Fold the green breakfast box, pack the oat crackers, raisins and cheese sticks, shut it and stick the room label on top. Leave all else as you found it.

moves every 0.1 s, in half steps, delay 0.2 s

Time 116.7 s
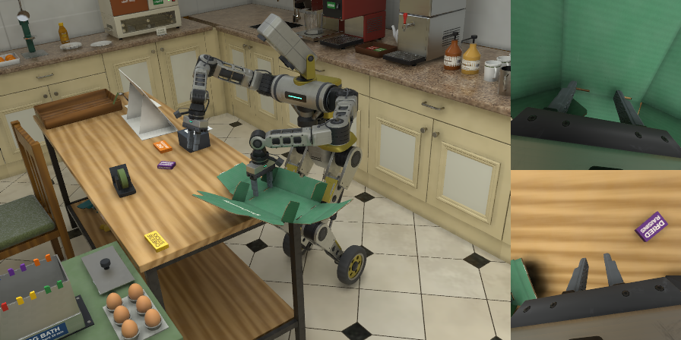C528 R412715720480596480430501572030e430654803 L488744666500600501431501428069e560687663

R457462530507500495500 L503516499498500499500
L502516501
hold
hold
hold
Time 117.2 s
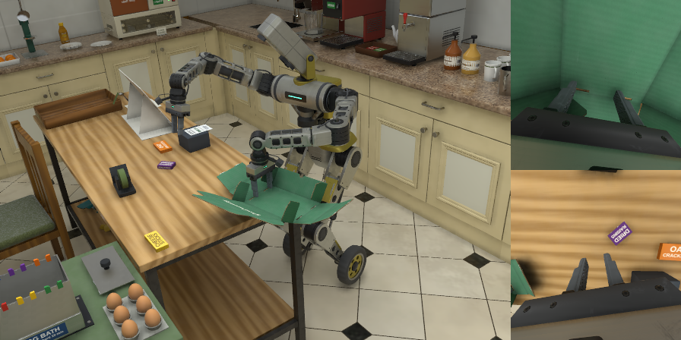C528 R401705728486598485430500571030e431653805 L487745666501600502431502427069e559687664

hold
hold
hold
R498498499
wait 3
L502514501499504497500
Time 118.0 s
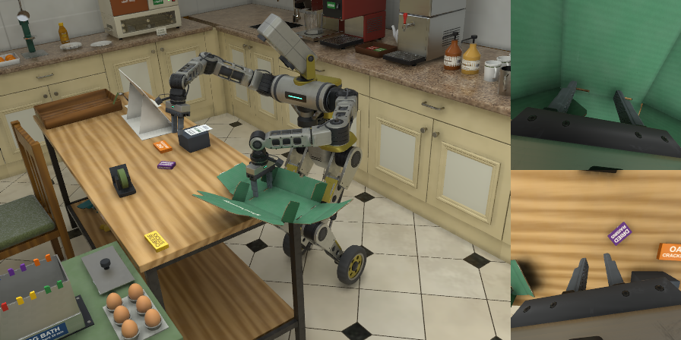C528 R401704728485598485430500571030e431653805 L487745666501600502431502427069e559687664

L498514504502508496500
L488512512499508497500
L477512524
L462512537e461496512
L452512544
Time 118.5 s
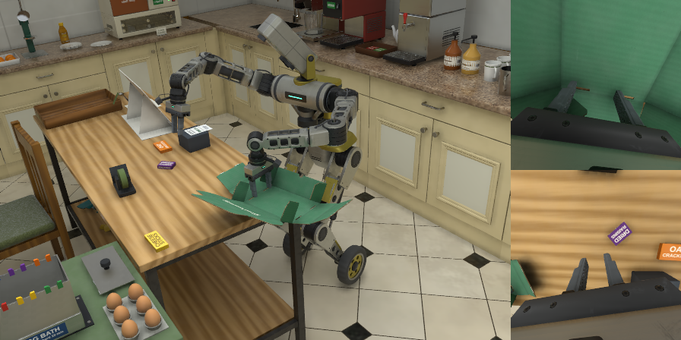C528 R401704728485598485430500571030e431653805 L485745668503600504428505430069e555687665

L446512552499500502500
L441512558
L436512563
L433512565
L434510568
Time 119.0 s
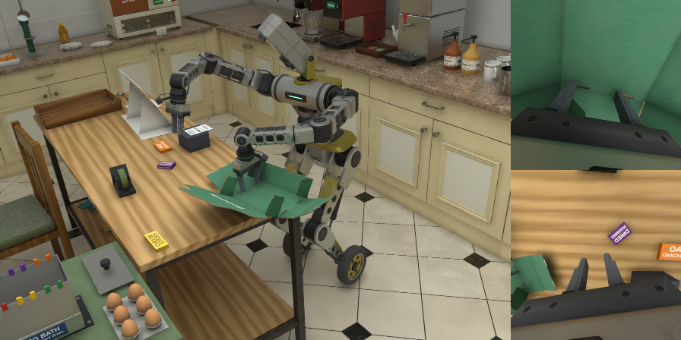C528 R401704728485598485430500571030e431653805 L470745683503600502429504430069e541687671

L434510568
L436510567
L440508564
L444508560
L450508553
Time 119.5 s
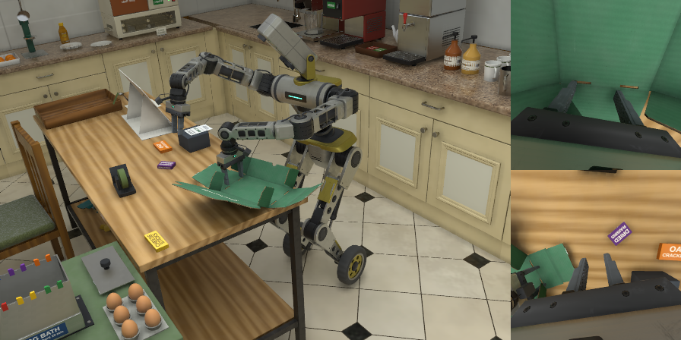C528 R401704728485598485430500571030e431653805 L455746697502600502429503430069e525687684

L462508542
L471508533
L480508524
R500502500 L488508516
hold
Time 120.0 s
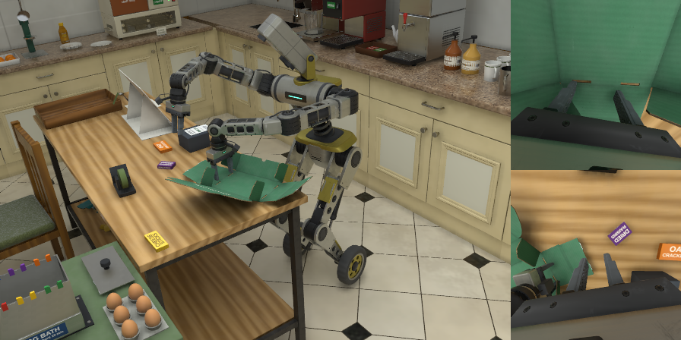C528 R401704728485598485430500571030e431653805 L446746706502600502429503430069e516688695

L499508506
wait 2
L503498504504502497461
L505486498
L516470490
R505500494 L526456479500504500500
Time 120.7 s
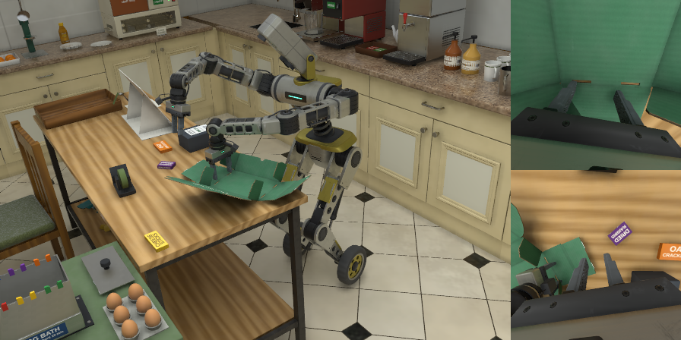C528 R401705728485598485430500571030e431653805 L446745707503600503428504430030e516687696

R526506464499496502500 L541456462493526501500
R548512432496492505500 L556464445487552500500
R561516416495488506500 L564466433483564498500
R561516414494488504500 L560466431483564498500
R561516414494490504500e522496437 L555462427482564500500
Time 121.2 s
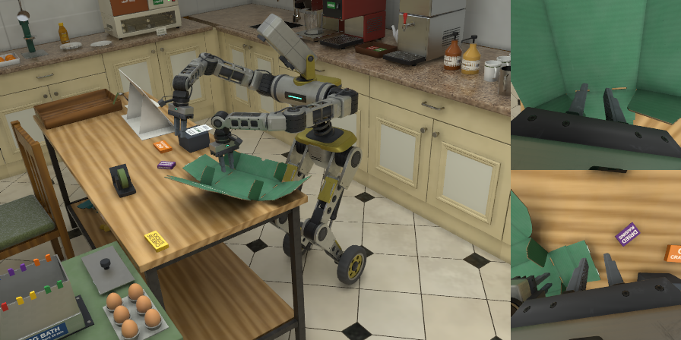C528 R409707716483597482426500567030e432653797 L458734695502600494410499456030e527680682

R563516415494490504500e525496434 L553456419482564500500
R563514415493488505500e528500433 L552452412482564500500
R561514416493488505500 L548452410483564498500
R559516420494488504500 L547454407483562498500
R553520428494490504500 L545462406483560498500
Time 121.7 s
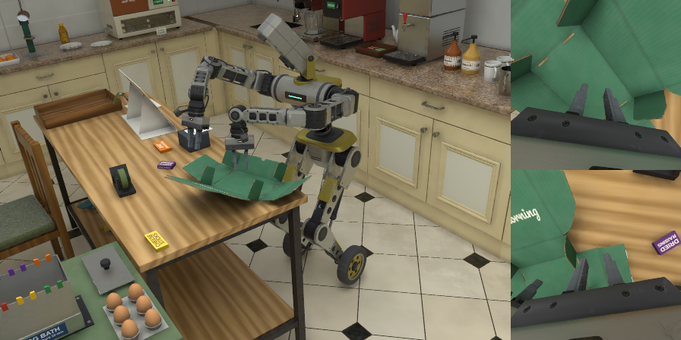C528 R423710696482595476420500561030e439653779 L470724676494598479400495508030e546673670

R534532452 L542480405485554499500
R516538477497498501500 L537498409487546500500
R503528493 L525504439491528500500
L512502475496512500500
R499502502
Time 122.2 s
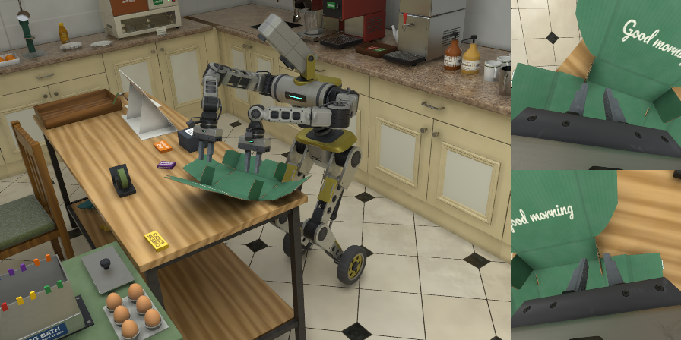C528 R433718682481594472417500556030e442657769 L481718650481594472416500555030e563673664

hold
R500500500
hold
hold
hold
hold
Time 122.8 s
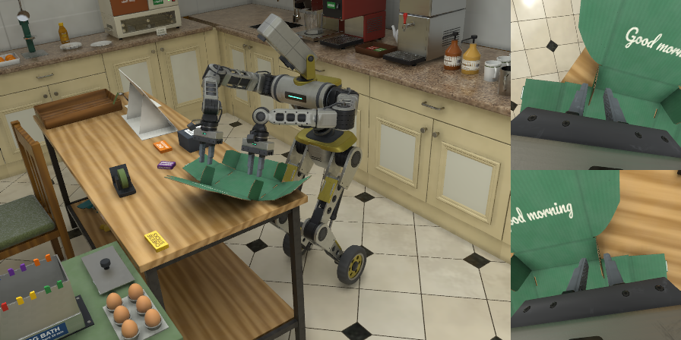C528 R433718682481594472417500556030e442657769 L482718650481594472417500556030e564673664

R501500503 L502498501
hold
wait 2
R502520505500504500500 L497520501500504500500
R502538510500506500500 L496540500500508500500
R501546507 L496548500
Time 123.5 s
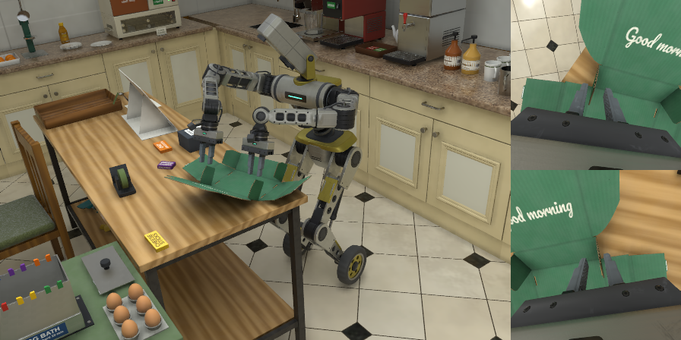C528 R433719683481594472418500557030e442657770 L482719650480594472418500557030e564673663

R501540503500502500500 L498540499
R501534503 L500532500
R502528501 L500526500
R500520500 L500520500
R500512500 L500514500
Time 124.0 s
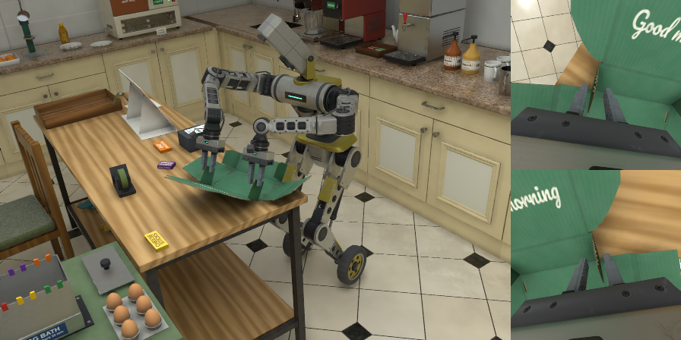C528 R433729684480594472419500558030e441661769 L481729650480594472419500559030e564678663

R500504500
hold
hold
R500500500500500500495 L500500500500500500495
Re504494497
R500500500500500500495 L500500500500500500495
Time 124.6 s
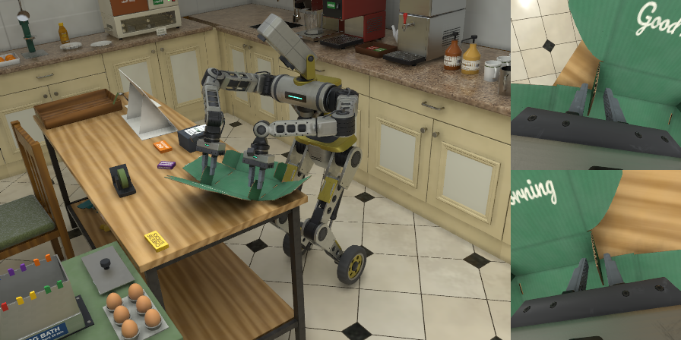C528 R433731684480594473419500558025e440662769 L481731650480594472419500559025e564679663

L500500500500500500495
R500500500500500500495 L500500500500500500495
L500500500500500500495
R500500500500500500495 L500500500500500500495
L500500500500500500495
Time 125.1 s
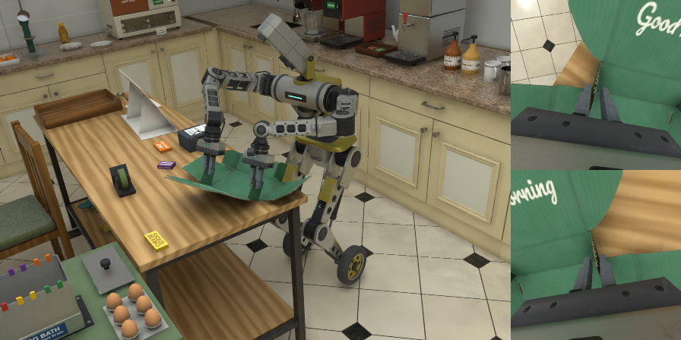C528 R434731684480594472419500558015e441661769 L481731650480594472419500559015e564679663

R500500500500500500497 L500500500500500500496
L500500500500500500497
R500500500500500500497
L500500500500500500497
hold
